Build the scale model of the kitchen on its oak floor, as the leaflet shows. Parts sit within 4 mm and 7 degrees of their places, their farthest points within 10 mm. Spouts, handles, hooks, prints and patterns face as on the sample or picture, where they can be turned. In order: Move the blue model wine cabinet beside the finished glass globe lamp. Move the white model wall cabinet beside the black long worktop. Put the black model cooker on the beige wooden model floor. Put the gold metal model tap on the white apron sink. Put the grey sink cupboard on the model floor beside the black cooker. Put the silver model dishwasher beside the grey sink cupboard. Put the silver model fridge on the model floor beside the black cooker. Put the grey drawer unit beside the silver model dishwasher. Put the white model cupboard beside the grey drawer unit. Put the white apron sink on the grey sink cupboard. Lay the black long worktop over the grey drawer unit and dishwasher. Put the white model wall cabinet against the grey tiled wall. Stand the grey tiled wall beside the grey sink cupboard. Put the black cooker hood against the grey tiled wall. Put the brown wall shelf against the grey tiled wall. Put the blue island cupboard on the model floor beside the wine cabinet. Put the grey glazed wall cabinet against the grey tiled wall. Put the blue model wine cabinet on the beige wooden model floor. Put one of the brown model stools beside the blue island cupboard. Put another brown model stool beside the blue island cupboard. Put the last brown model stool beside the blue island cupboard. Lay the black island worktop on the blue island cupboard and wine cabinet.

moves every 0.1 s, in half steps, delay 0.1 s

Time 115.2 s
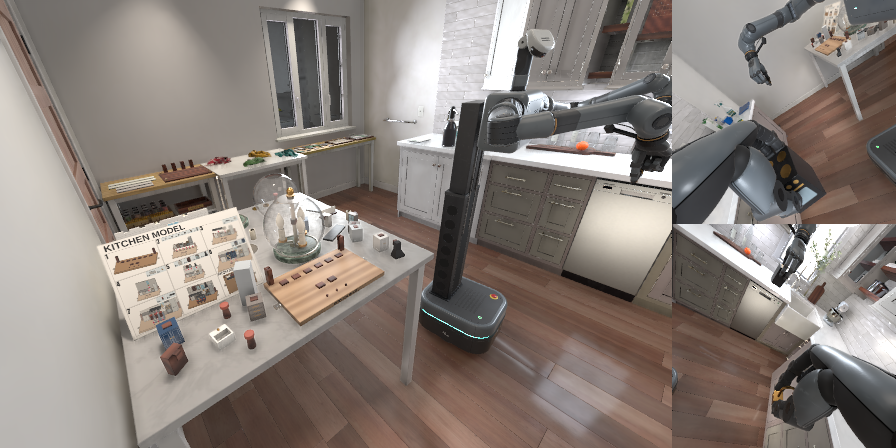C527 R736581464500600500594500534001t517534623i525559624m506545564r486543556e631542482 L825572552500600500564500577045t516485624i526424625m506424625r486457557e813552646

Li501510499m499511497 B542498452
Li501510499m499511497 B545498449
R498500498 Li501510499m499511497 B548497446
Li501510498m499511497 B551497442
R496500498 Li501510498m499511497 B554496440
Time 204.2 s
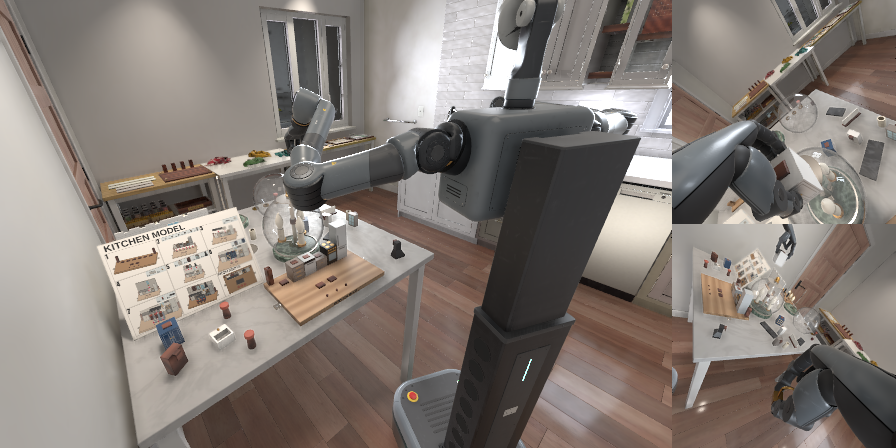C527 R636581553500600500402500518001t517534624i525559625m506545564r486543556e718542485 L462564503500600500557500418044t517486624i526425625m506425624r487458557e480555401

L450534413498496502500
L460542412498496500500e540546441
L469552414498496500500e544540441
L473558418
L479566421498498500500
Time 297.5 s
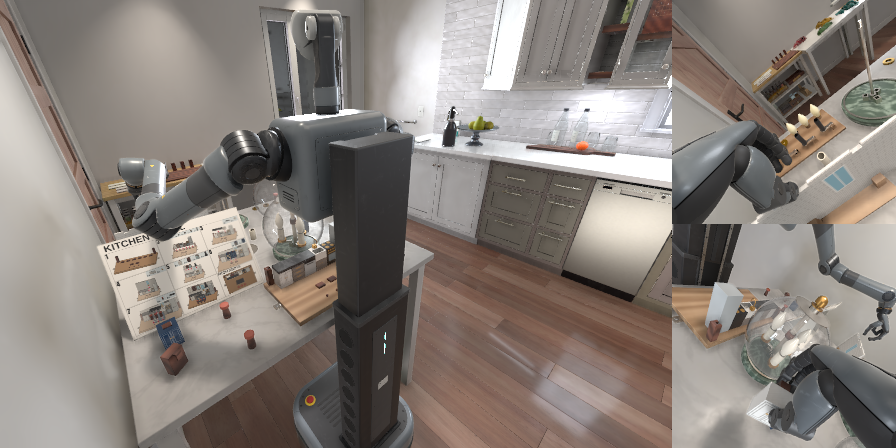C527 R475620561500600500438500421027t517524623i526571625m506563623r486543556e564562542 L314606502500600500563500422023t517473624i525434624m506434624r487460567e381574411

hold
L500500496
hold
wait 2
L514508507
L527520516
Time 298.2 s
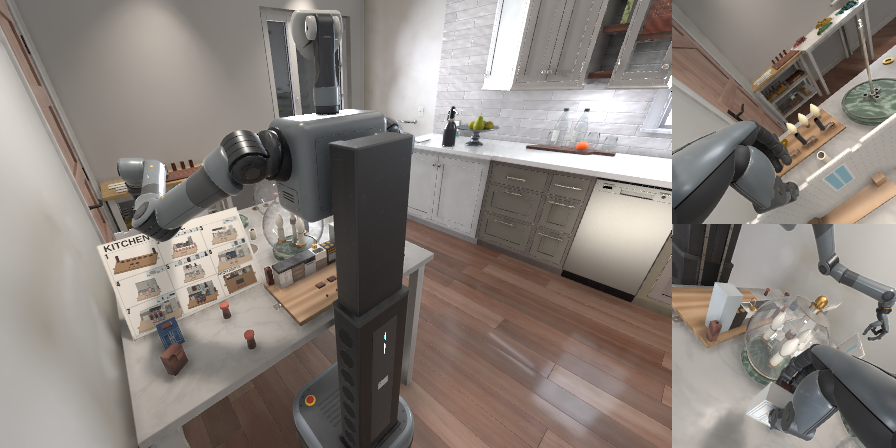C527 R475620561500600500438500421027t517524623i526571625m506563623r486543556e564562542 L314606501500600500563500422023t517473623i525434624m506434624r487460567e381574411

L525536516
L519548513500500502500
L508552505
L502548502
L500536498
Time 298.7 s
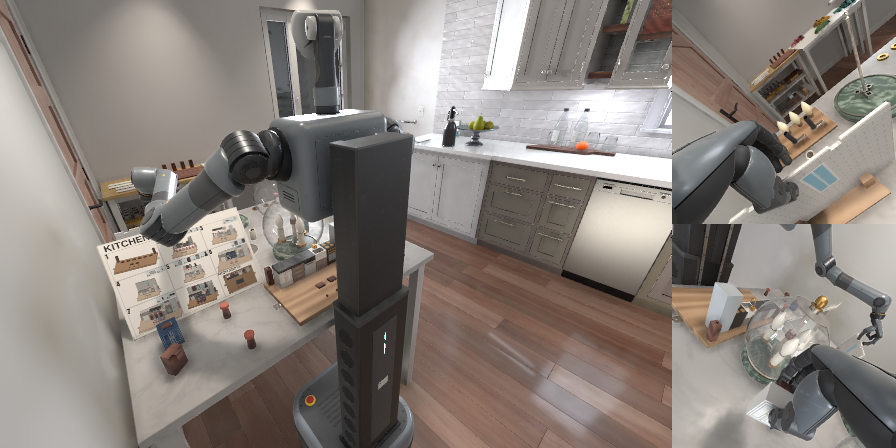C527 R475620561500600500438500421027t517524623i526571625m506563623r486543556e564562541 L320616505499600500563500422023t517473623i525434624m506434624r487460567e384579411

L500524498
L500514500
hold
L500502500
hold
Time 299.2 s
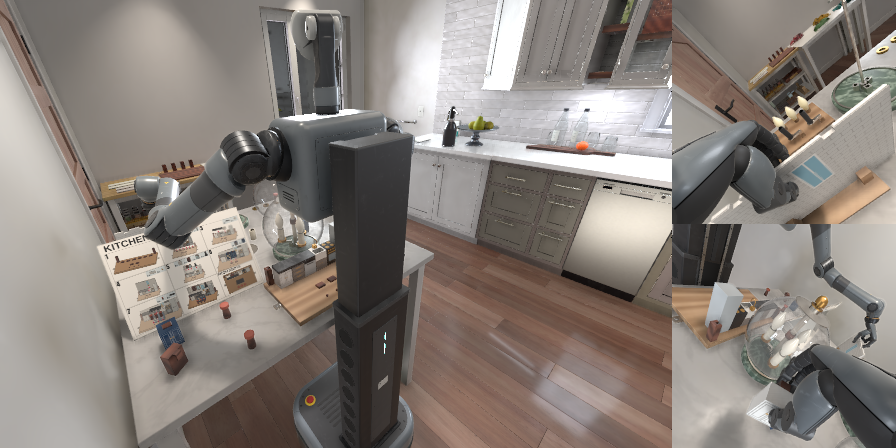C527 R475620561500600500438500421027t517524623i526571625m506563623r486543556e564562541 L320623505499600500563500422023t517473624i525434624m506434624r487460567e386581411

hold
hold
Lt500495500i500504500m500505500
hold
Lt500495500i500504500m500505500
Lt500496500i500504500m500505500
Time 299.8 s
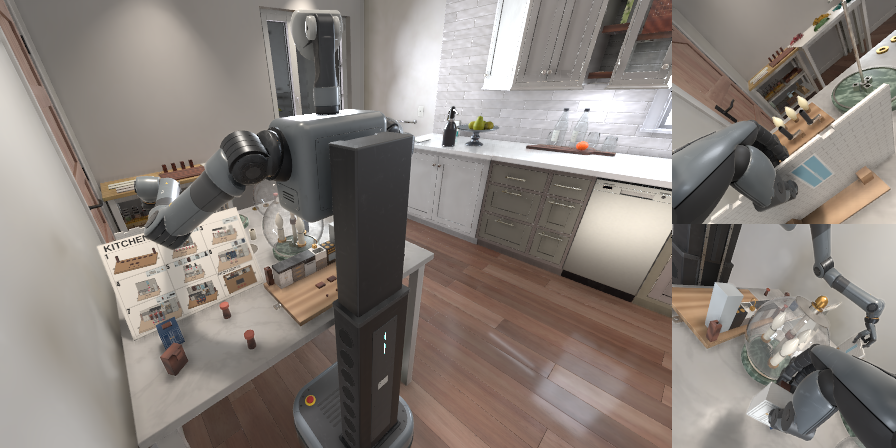C527 R475620561500600500438500421027t517524623i526571625m506563623r486543556e564562541 L320623505499600500563501422017t517470624i525436624m506437625r487460567e386581411

Lt500496500i500504500m500505500
Lt500496500i500504500m500505500
Lt500496500i500505500m500505500
Lt500496500i500505500m500505500
Lt500501500i500505500m500501500
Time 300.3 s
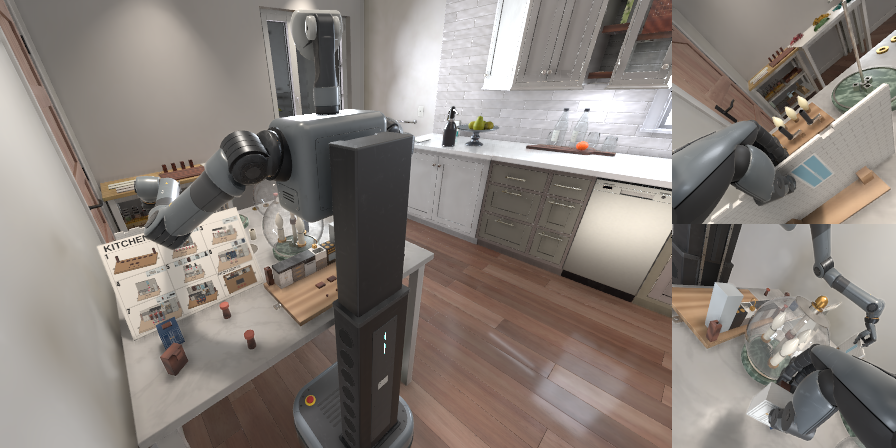C527 R475620561500600500438500421027t517524623i526571625m506563623r486543556e564562542 L320623505499600500563501422005t517465624i524442625m506444625r487460567e386581411

Lt500499499m500502499
Lt502485495i500505497m500507496r500500499
Lt503472489i499510495m500512493r500500497
Lt505464483i499515493m500516491
Lt505467484i499516493r500500497
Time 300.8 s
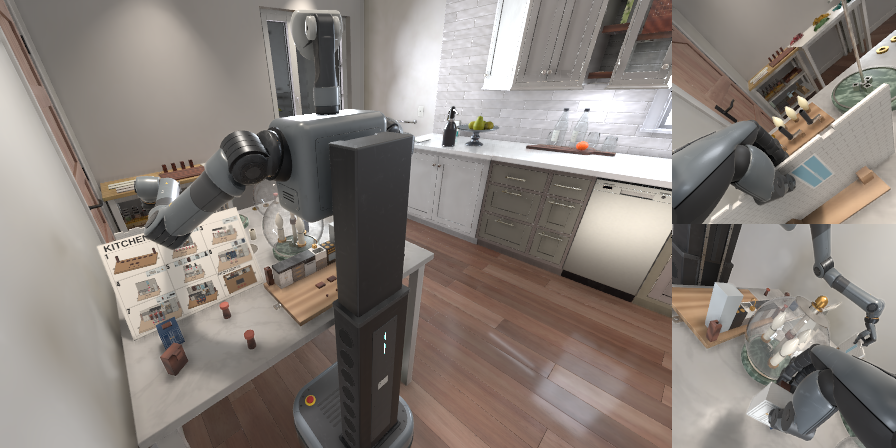C527 R475620561500600500438500421027t517524623i526571625m506563623r486543556e564562541 L320623505499600500563501422001t517463623i524446624m506446624r487460566e386581411

Lm500517491r500500497
Lr500500497
Lr500500497
hold
Lm500517490r500499497
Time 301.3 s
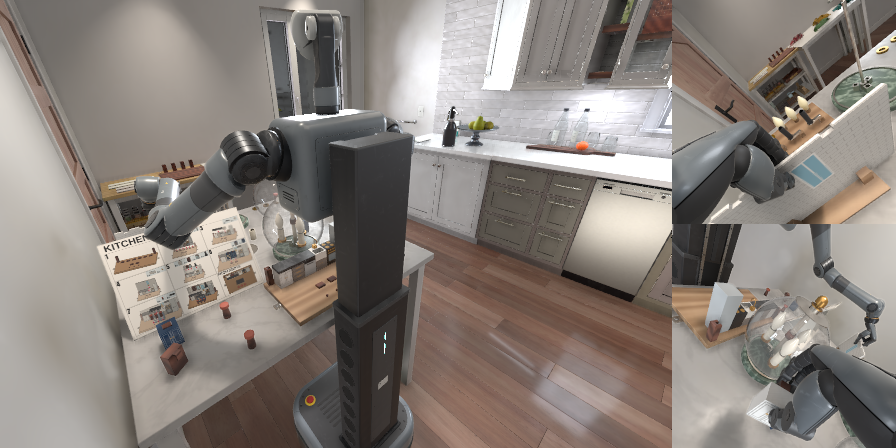C527 R475620561500600500438500421027t517524623i526571625m506563623r486543556e564562541 L320623505499600500562501422000t516462623i524445624m506446625r487460560e386581411

L502492500
L502482500
L500468500r500499498
L500456500
L502450500
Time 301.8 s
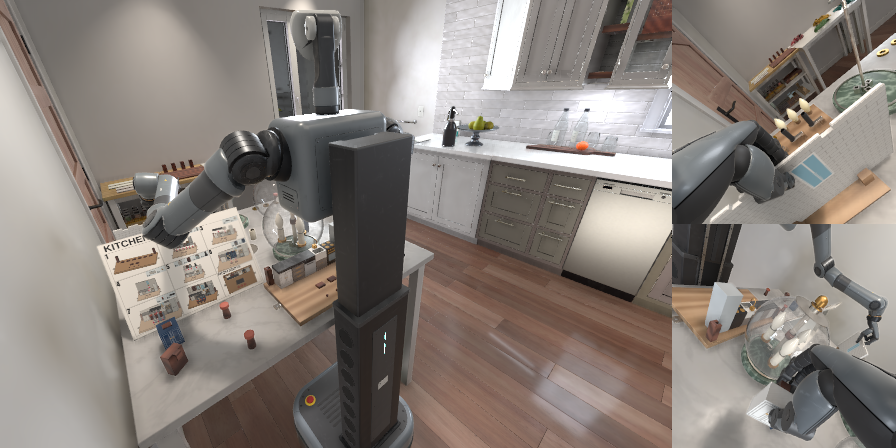C527 R475620561500600500438500421027t517524623i526571625m506563623r486543556e564562542 L320619505499600500563501422000t516462623i524445624m506446625r487458557e385580411

L502450500
L500456500
L500466500
L500476500
L500486500
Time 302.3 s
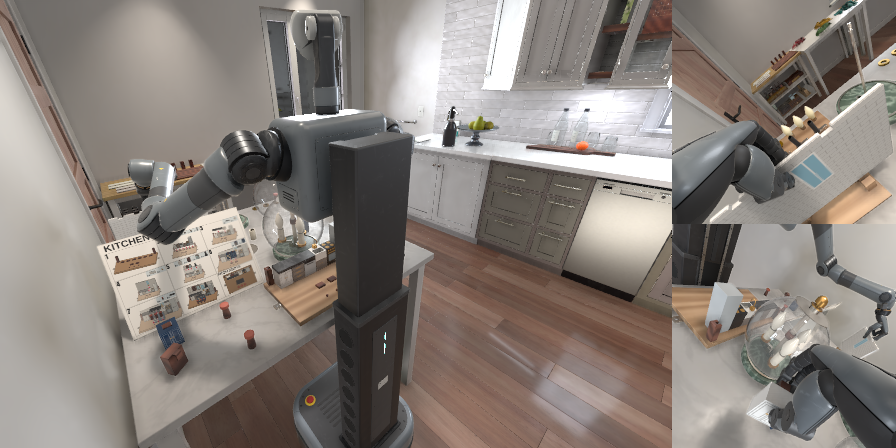C527 R475620561500600500438500421027t517524623i526571625m506563623r486543556e564562542 L320608505499600500563501422000t516462623i524445624m506446625r486458556e383577411

hold
L502496498
Rt503517496i499486496
hold
L500498500
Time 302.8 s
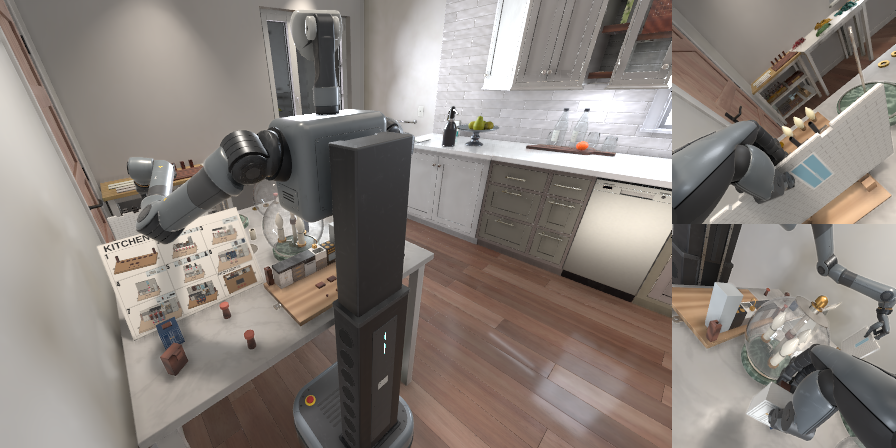C527 R475620561500600500438500421027t517523623i526571625m506563623r486543556e564562542 L320607505499600500563501422000t516462623i524445624m506446625r486458556e383576411

R500490500500504500500 L508490501500502500500
R498474502500512500500 L522472501500508500500
R498454504500520500500 L536452500500514500500
R496438506500526500500 L548438503500518500500
R493428508500532502500 L556428504500522500500
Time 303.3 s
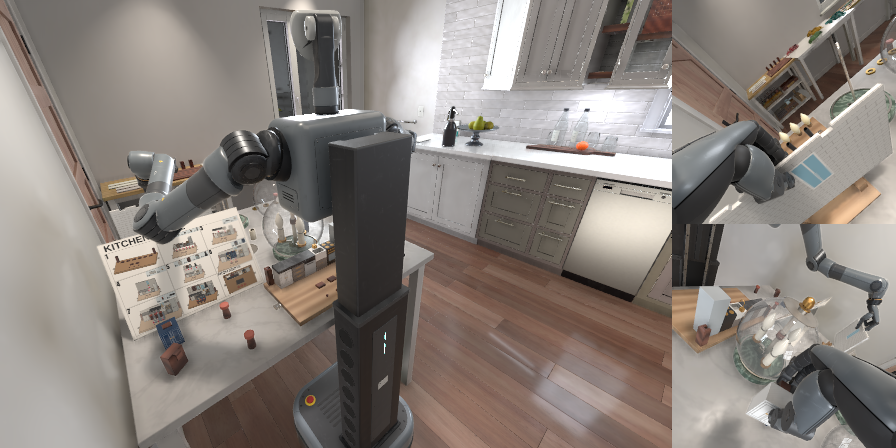C527 R474612562500600500430500428027t517523623i526571625m506563623r486543556e566559541 L325600505499600500557501418000t516462623i524445624m506446625r486458556e382575409

R491422513500536502500 L560422504500524500500
R491420513500536500500e516454501 L562418504500526500500
R491418513500536500500 L563416506498526500500
R491418513500536500500 L565416506498526498500
R491418513500538502500 L564416504500528498500
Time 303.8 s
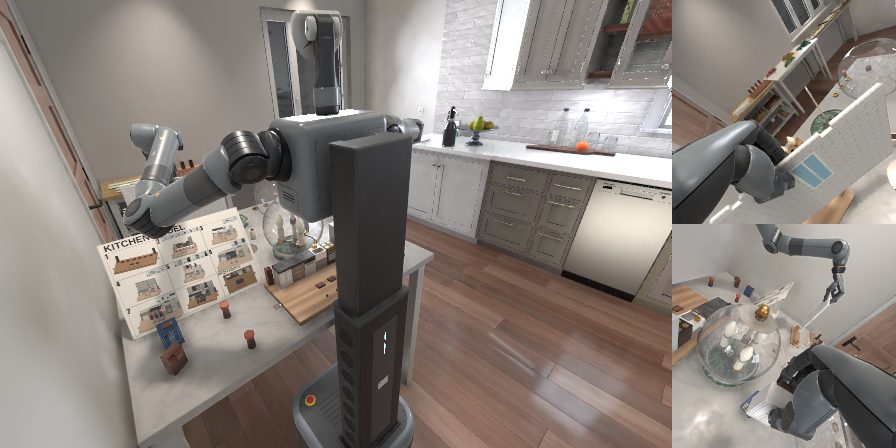C527 R472591566500600500410500456027t517523623i526571625m506563623r486543556e571548541 L342579506499600500536500407000t516462623i524445624m506446625r486458556e379570408

R491424513500536502500 L564416504500528498500
R493432510500532500500 L566416506500526498500
R493444510500526500500 L566418506500526500500
R495462508500520500500 L566420506500528500500
R496480506500512502500 L566424506500528498500
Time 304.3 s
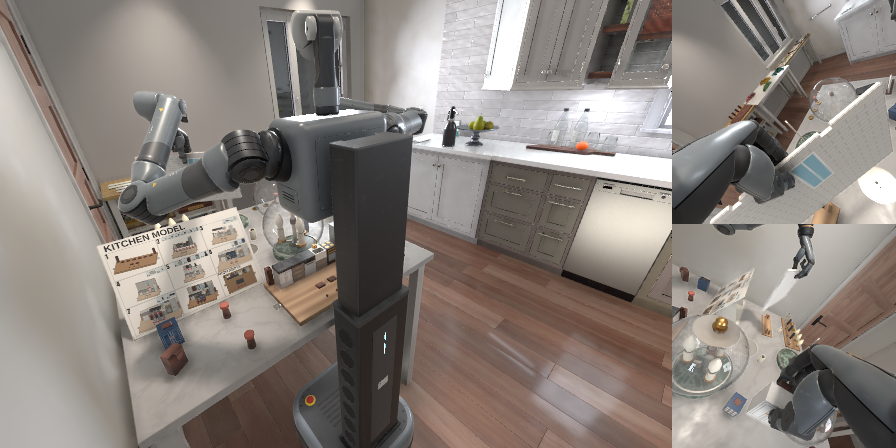C527 R469573569500600500401500484027t517523623i526571625m506563623r486543556e573539541 L359556508499600500511500401000t516462623i524445624m506446625r486458556e376563413

R500492502 L565430506500526498500
L554450505500522498500
R500498498500500500500 L540476501500516500500
L524494500500510500500
hold
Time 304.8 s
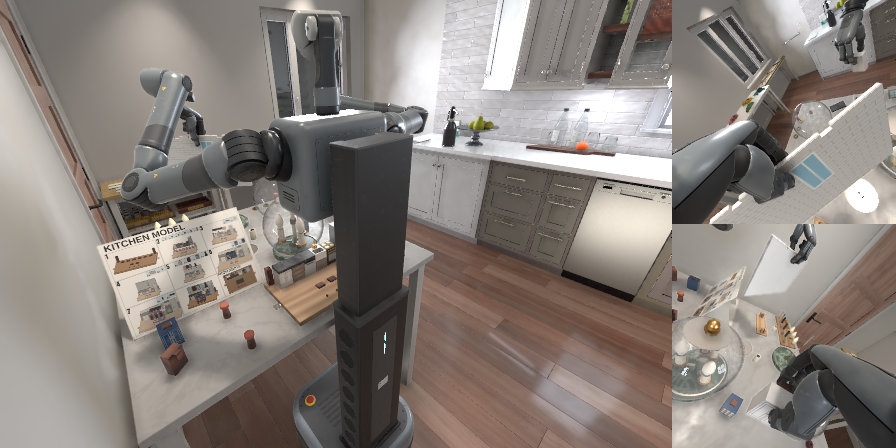C527 R469571569499600500401499488027t517523623i526571625m506563623r486543556e574538540 L374544509499600500491500400000t516462623i524445624m506446625r486458556e374557420

R500500500
hold
hold
hold
hold
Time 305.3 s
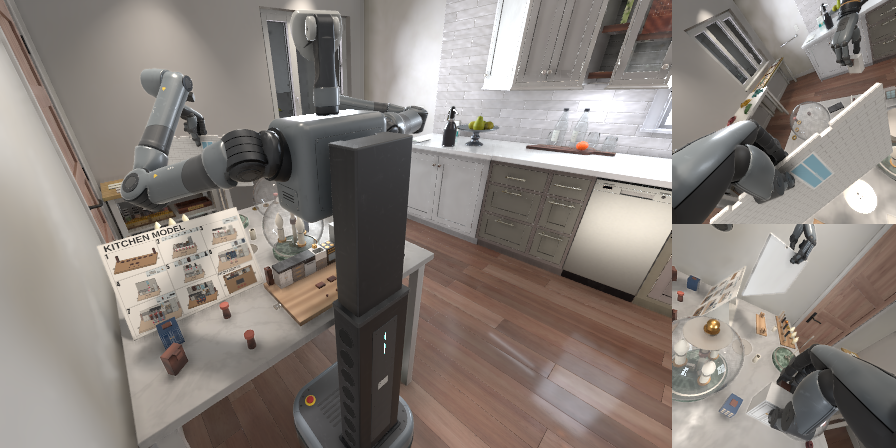C527 R469571569499600500401499488027t517523623i526571625m506563623r486543556e574538540 L374544509499600500490500401000t516462623i524445624m506446625r486458556e374557421

R502500498 L502498500
hold
hold
R502498500
Li499517492m500516491r500499500
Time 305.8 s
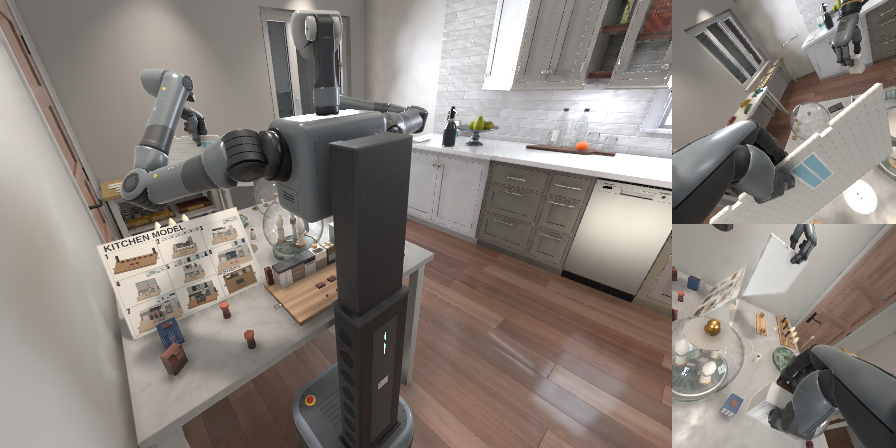C527 R469571569499600500401499488027t517523623i526571625m506563623r486543556e574538540 L374544509500600500490500400000t516462623i524445624m506446625r486458556e374557421

hold
B494500498
L500498500 B483500494
B470500489
B459501485
B450501483
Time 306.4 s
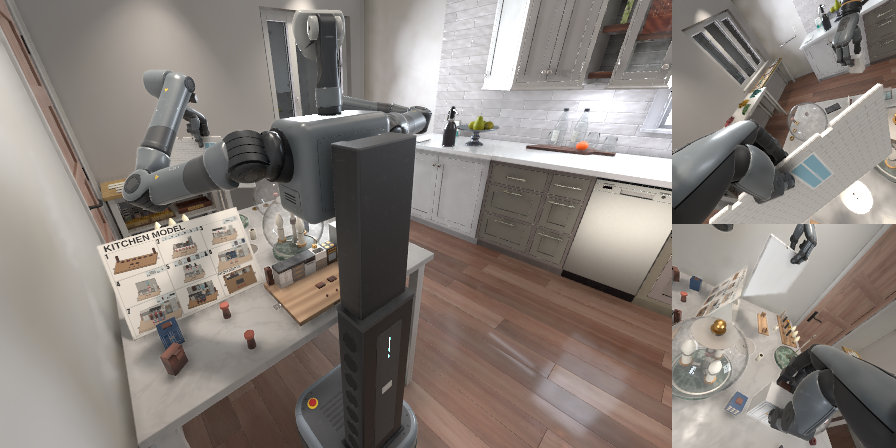C527 R474572566500600499401500489027t517523623i526571625m506563623r486543556e580537534 L378545508500600500489500401000t516462623i524445624m506446625r486457556e379557417

B443501481
B438501481
R500500498 B437501479
B437501479
L500498500 B440501480
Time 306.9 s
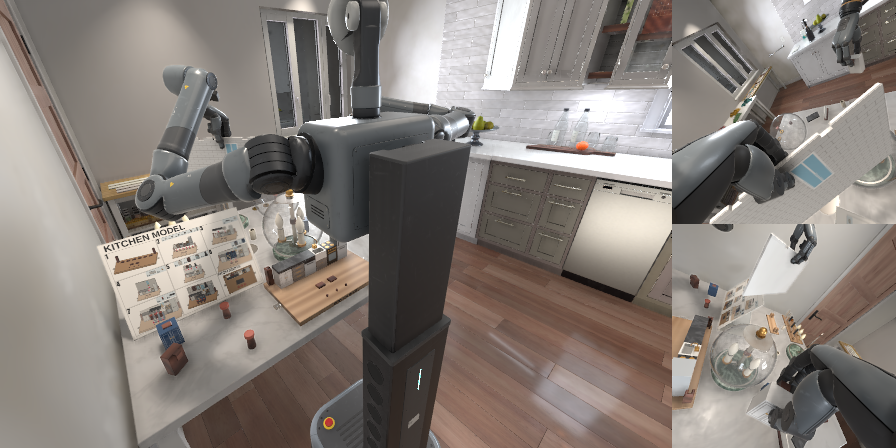C527 R504571541499600500400499497027t517523623i526571625m506563623r486543556e606537502 L405544489499600500481500402000t516462623i524445624m506446625r486457556e397557401

B444501482
L500498500 B451501484
R496500502 B461501487
B472500491
R493504508498500498500 B484500496
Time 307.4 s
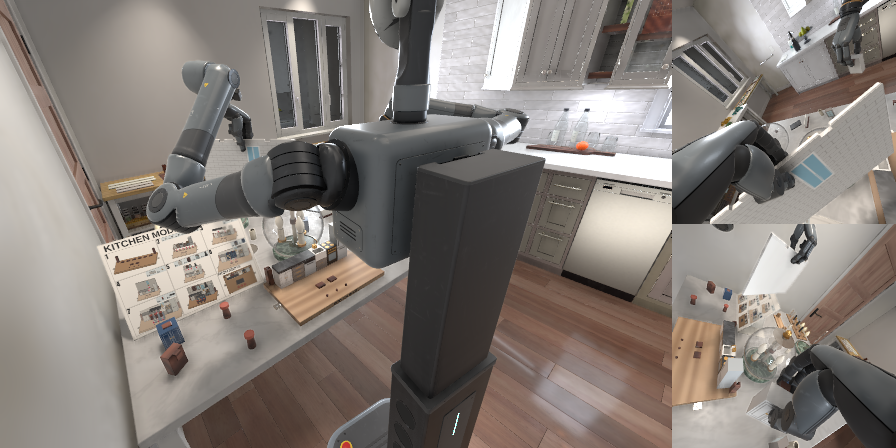C527 R530571516499600501400499504027t517523623i526571625m506563623r486543556e628537472 L427543472499600501475500403000t516462623i524445624m506446625r486457556e412557386

hold
hold
hold
hold
hold
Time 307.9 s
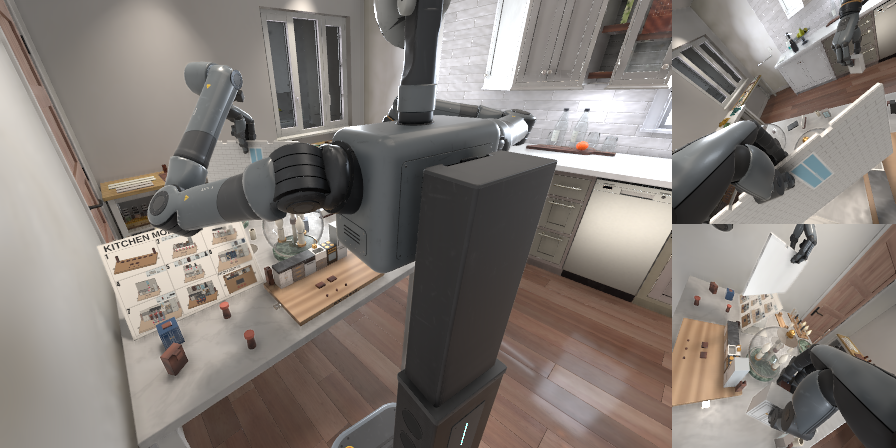C527 R531571514500600499400500504027t517523623i526571625m506563623r486543556e630538468 L428544471500600500474500403000t516462623i524445624m506446625r486457556e414557383

hold
hold
hold
hold
hold
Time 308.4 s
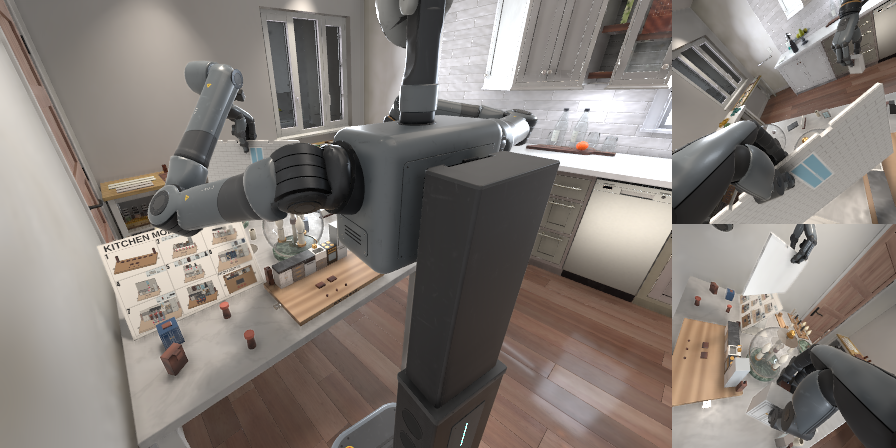C527 R532571514500600500400500504027t517523623i526571625m506563623r486543556e630538468 L429544470500600500474500403000t516462623i524445624m506446625r486457556e414557383

hold
hold
hold
hold
hold
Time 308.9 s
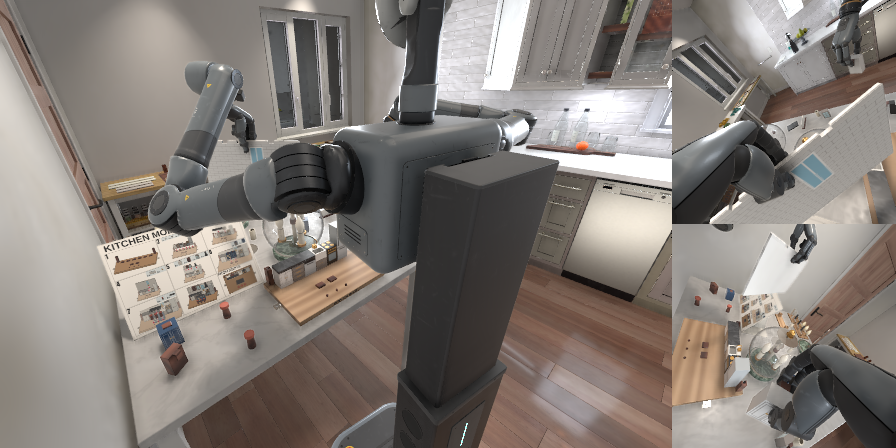C527 R532571514500600500400500504027t517523623i526571625m506563623r486543556e630538468 L429544470500600500474500403000t516462623i524445624m506446625r486457556e414557383

L510502503500492500500
L522508505500484500500
L535512508502478500500
L541514509502472500500
L545518513500468500500
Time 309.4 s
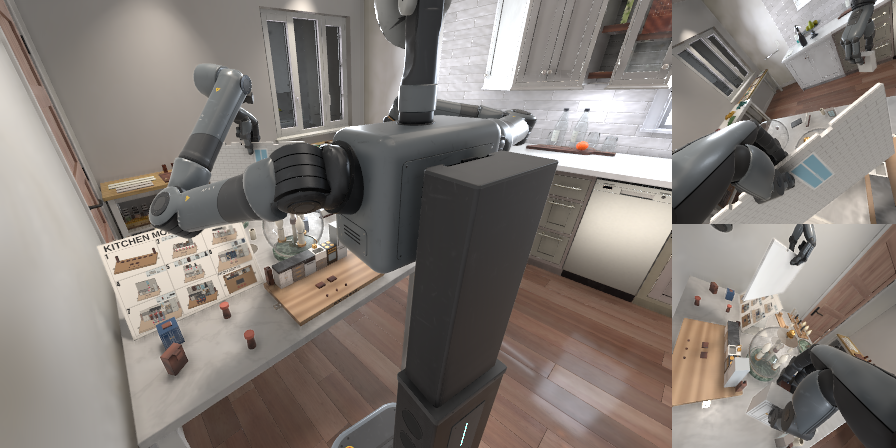C527 R532571514500600500400500504027t517523623i526571625m506563623r486543556e630538468 L433546472499600501484501401000t516462623i524445624m506446625r486457556e415558383

L545522515500466500500
L547522515502464500500
L547524513502464498500
L547526513502466498500t506469484i499518491
L549528513502466500500
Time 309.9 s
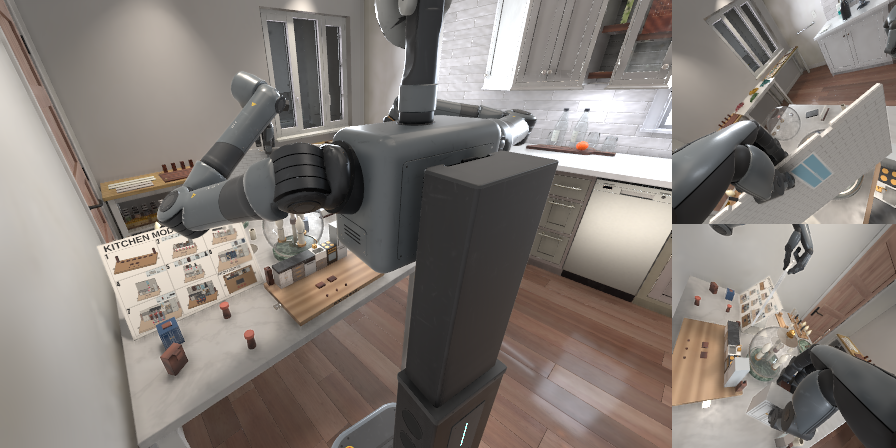C527 R532571514500600500400500504027t517523623i526571625m506563623r486543556e630538468 L445552476499600501517502401000t516462623i524445624m506446625r486457556e416560387

L549532513500464500500e506488526
L547540513500464498500e503480524
L547552515502466498500e503480522
L545564513502468498500e512498525
L531572508500476500500e513518515
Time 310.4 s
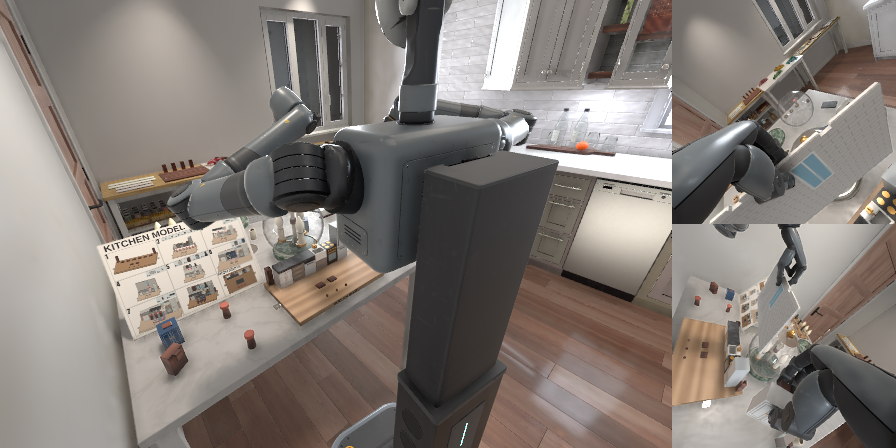C527 R532571514500600500400500504027t517523623i526571625m506563623r486543556e630538468 L458563480499600502548503413000t517462623i524445624m506446625r486457556e418557394

L518572505500486500500e510526501
L506558502500492498500
L502540498
L500524498
L500514500
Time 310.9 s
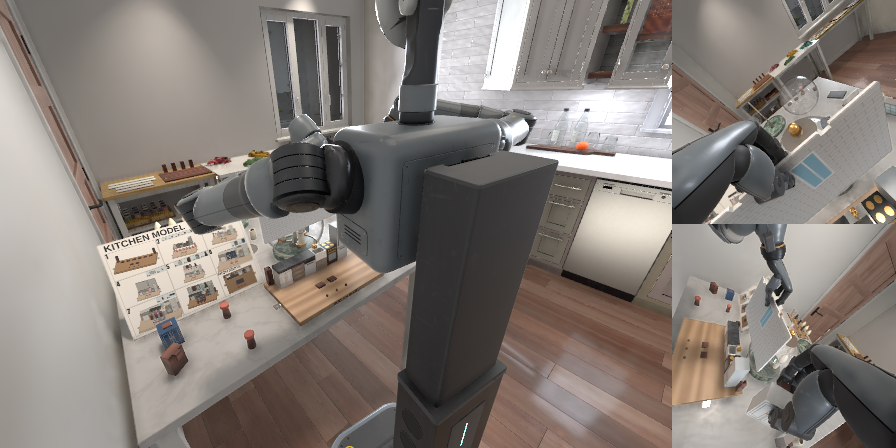C527 R532571514500600500400500504027t517523623i526571625m506563623r486543556e630538468 L463579481499600502560502420000t517462623i524445624m506446625r486457556e421563395

hold
L502502498
L500500498
hold
hold
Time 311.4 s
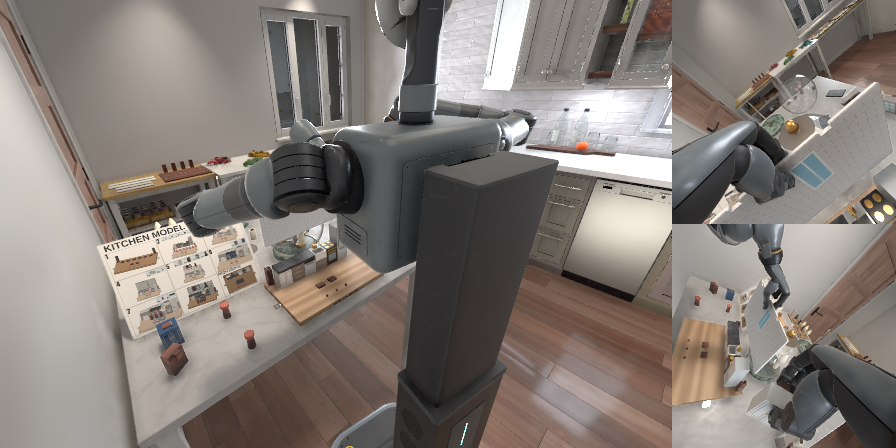C527 R532571514500600500400500504027t517523623i526571625m506563623r486543556e630538468 L463582481499600502560502420000t517462623i524445624m506446625r486457556e421564394

hold
L502502498502502502500
L502508496
L500522496502502502500
L500532494502502502500
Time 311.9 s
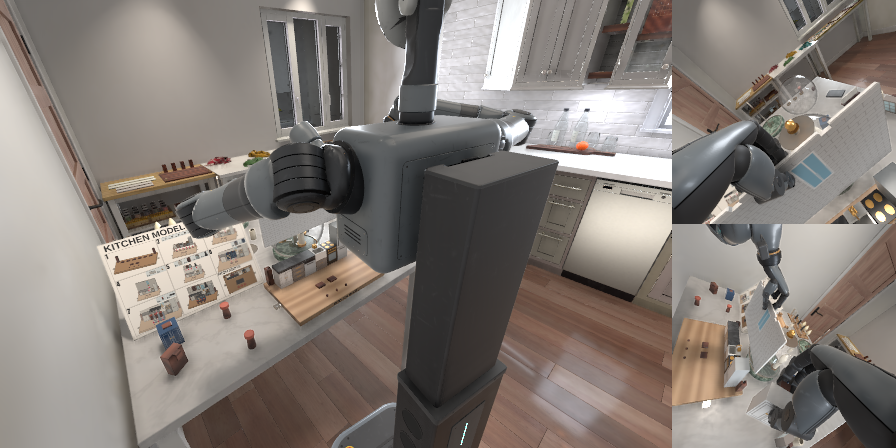C527 R532571514500600500400500504027t517523623i526571625m506563623r486543556e630538468 L463583481499600503559503419000t517462623i524445624m506446625r486457556e421564393

L500540494502502502500
L500544496
L500542498
L502540498
L502530498
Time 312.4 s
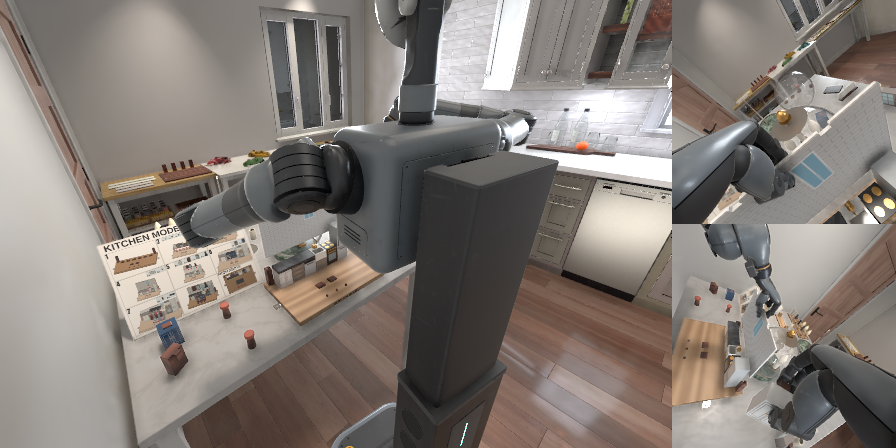C527 R532571514500600500400500504027t517523623i526571625m506563623r486543556e630538468 L463593480498600504558505418000t517462623i524445624m506446625r486457556e421568389

L502518498e498500496
L500506498500500500500
hold
L500498500
hold
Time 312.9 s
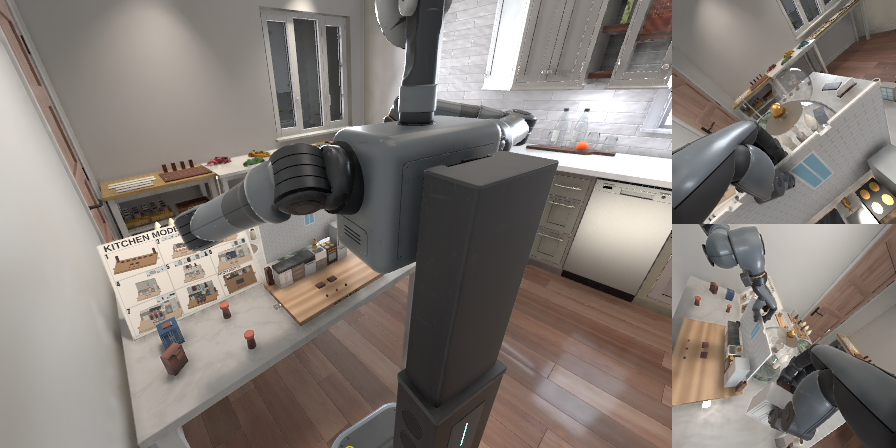C527 R532571514500600500400500504027t517523623i526571625m506563623r486543556e630538468 L463599480498600504558505418000t517462623i524445624m506446625r486457556e421569388

hold
hold
L504500498498500500500
L506504496
L506506496t504469485
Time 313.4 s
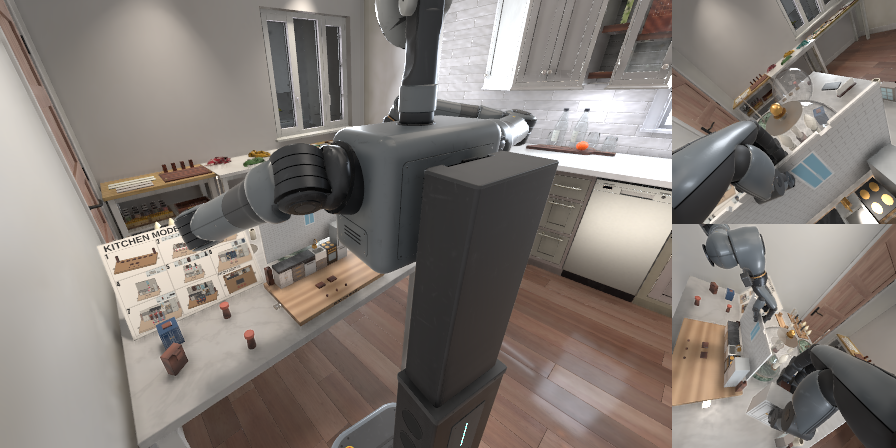C527 R532571514500600500400500504027t517523623i526571625m506563623r486543556e630538468 L463600480498600504558504418000t517462623i524445624m506446625r486457556e421569388

L504508498
L502508498
L500508498
L500506498
L500506498
